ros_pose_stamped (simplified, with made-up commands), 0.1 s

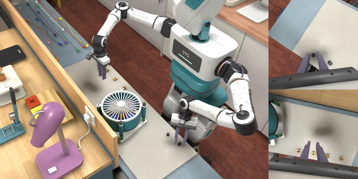R 451 -360 116, 0 0 -100, 5 -100 0, 26. L 339 231 29, 18 17 -97, 66 -75 -1, 31. Base. Camera 1010 739 1272, -41 -56 -72, -81 58 1
right_pose: {position: {x: 0.4506, y: -0.3604, z: 0.1164}, orientation: {x: 1.000, y: 0.026, z: 0.002, w: 0.000}}
right_gripper: {position: 0.0255}
left_pose: {position: {x: 0.3389, y: 0.2308, z: 0.0287}, orientation: {x: -0.929, y: -0.347, z: -0.117, w: 0.047}}
left_gripper: {position: 0.0309}
base: {forward: 0.0000, left: 0.0000, turn_left: 0.000}

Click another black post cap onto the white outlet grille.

right_pose: {position: {x: 0.4505, y: -0.3604, z: 0.1167}, orientation: {x: 1.000, y: 0.026, z: 0.002, w: 0.000}}
left_pose: {position: {x: 0.3386, y: 0.2308, z: 0.0289}, orientation: {x: -0.929, y: -0.347, z: -0.117, w: 0.047}}
left_gripper: {position: 0.0000}
base: {forward: -0.0002, left: 0.0000, turn_left: 0.000}
